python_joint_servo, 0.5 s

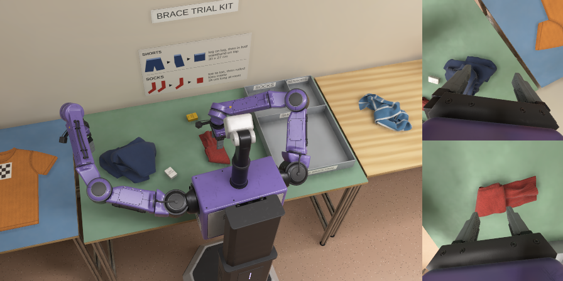R joints 131 22 60 111 101 81 -42, 413 -38 117, 0 0 -100, 100 0 0, 60. L joints 110 71 92 69 -32 -148 3, 493 550 222, 0 0 -100, 82 58 0, 92. Torso joints 645. Base. Camera -755 381 1770, 57 -19 -80, -30 -95 1
right.servo_j([2.292, 0.386, 1.045, 1.929, 1.757, 1.411, -0.726])
right.gripper.move(0.060)
left.servo_j([1.927, 1.239, 1.609, 1.210, -0.551, -2.575, 0.056])
left.gripper.move(0.092)
torso.move(0.645)
base.move(0.000, 0.000, 0.000)

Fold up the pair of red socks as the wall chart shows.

right.servo_j([2.305, 0.398, 1.058, 1.979, 1.757, 1.404, -0.685])
left.servo_j([1.927, 1.239, 1.609, 1.211, -0.551, -2.575, 0.057])
base.move(0.012, 0.000, 0.000)
